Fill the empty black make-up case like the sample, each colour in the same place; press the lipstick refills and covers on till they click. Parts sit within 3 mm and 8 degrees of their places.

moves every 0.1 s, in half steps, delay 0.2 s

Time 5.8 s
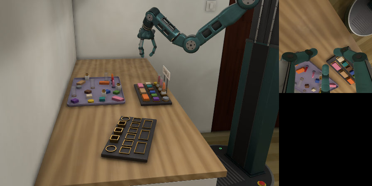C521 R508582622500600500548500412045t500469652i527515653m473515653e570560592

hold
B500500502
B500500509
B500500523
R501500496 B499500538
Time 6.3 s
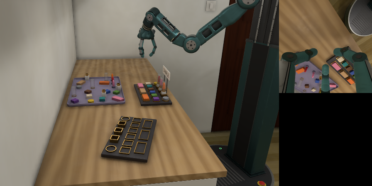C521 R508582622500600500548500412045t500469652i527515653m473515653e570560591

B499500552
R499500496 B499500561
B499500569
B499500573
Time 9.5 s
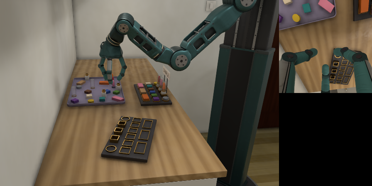C521 R469582507500600500583500444045t500469652i527515653m473515653e538560508

B500500427
R501498504 B500500427
B499500429
B499500435
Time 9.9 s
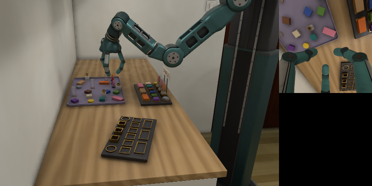C521 R466582536500600500570500429045t500469652i527515653m473515653e534560523

R500500498 B500500444
B500500456
R501500496 B500500470
B500500485
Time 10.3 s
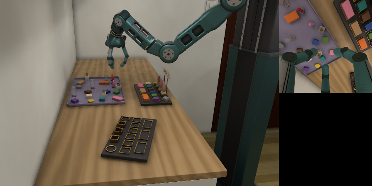C521 R469582567500600500553500415045t500469652i527515653m473515653e533560541

R499500496
R499500496
hold
hold
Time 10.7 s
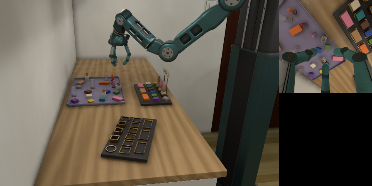C521 R471582572500600500550500413045t500469652i527515653m473515653e534560543

hold
R494510489500498500500i498499499m502499499
R486522475500496500500t500501500i499500500m501500500
R476536457500494500500
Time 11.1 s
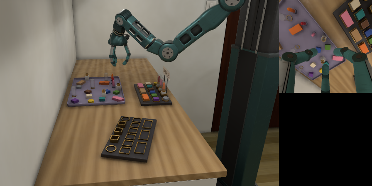C521 R471582572500600500550500413045t500469652i527515653m473515653e533560542

R468548443500492500500
R460562429500490500500
R454570420500490500500
R452570418500490502500
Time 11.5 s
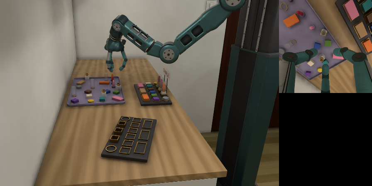C521 R465591562500600500554500416044t500470652i526515653m474515653e533561536

R456566420500490502500
R464556434500492502500
R471542450500494502500
R482526468500496502500
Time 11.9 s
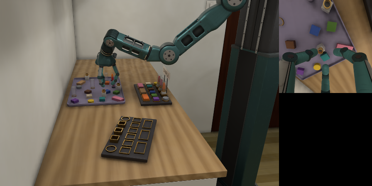C521 R456604547501600500560500420044t500470652i526515653m474515653e531560530

R489516482
R495506493
hold
hold
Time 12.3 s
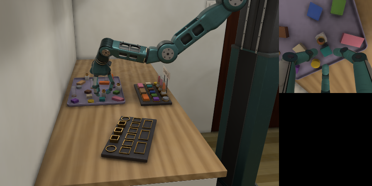C521 R452611539500600500562500422044t500470652i526515653m474515653e529557526

hold
hold
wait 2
R500512502500502500500
R500526502500504500500
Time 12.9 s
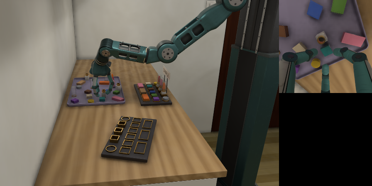C521 R452611538500600500562500422044t500470652i526515653m474515653e529557526

R500532502
R500530500t500502500i497498500m503498500
R500522500t500504500i495497500m505497500
R500514500t500504500
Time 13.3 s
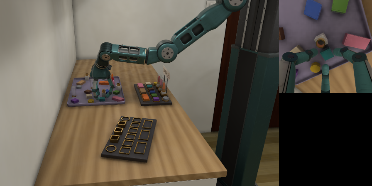C521 R452616539500600500561500421043t500470652i526515653m474515653e528557526

Rt500504501i495497500m505497500
Rt500504501i495497500m505497500
Rt500505500i498499500m505497500
Rt500503498i496497498m505497498
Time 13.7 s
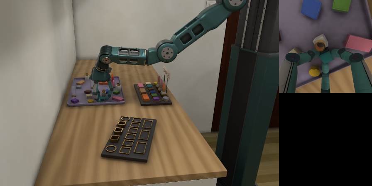C521 R452619539500600500561500421032t500475653i521512653m479512653e528556526

Rt500507496i490494495m510494495
Rt500511495i485491492m514492492
R500498500
R502482498i487492494
R503468493500498500500
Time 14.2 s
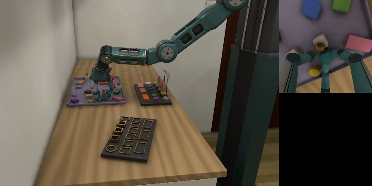C521 R452619539500600500561500421029t500476652i519511652m481511653e528556526

R513466466500488500500
R524470435500478500500
R536480405500468498500
R541486390500462498500
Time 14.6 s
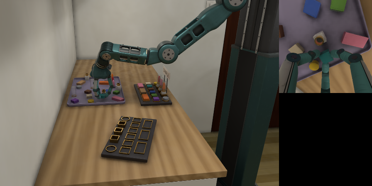C521 R453614536500600500564500423029t500476652i519511652m481511652e530558525

R543492382500458500500
R542494384500456500500
R544496384498456500500
R542496384498456500500
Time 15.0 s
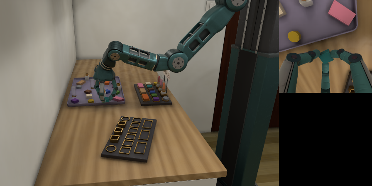C521 R461610514500600500582501442029t500476652i519511652m481511652e539566516

R543496382500456498500
R543494382500456498500
R544496384498456500500
R544496384498456500500
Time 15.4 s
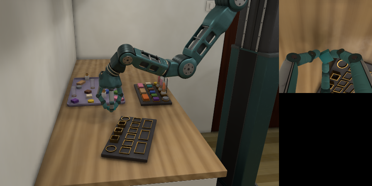C521 R471609486500600501597500476029t500476652i519511652m481511652e547569506

R544494384498456500500
R542494384498458500500
R542496388500460500500
R539496393500462500500
